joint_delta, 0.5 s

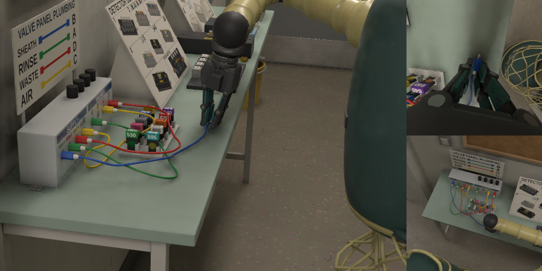R joints 101 54 81 140 85 87 9, 512 -162 28, 16 -5 -99, -96 22 -17, 13. Torso joints 539. Camera 295 1387 628, 14 -91 -38, -99 -17 4

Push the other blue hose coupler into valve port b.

R539528581481559450225487 T501
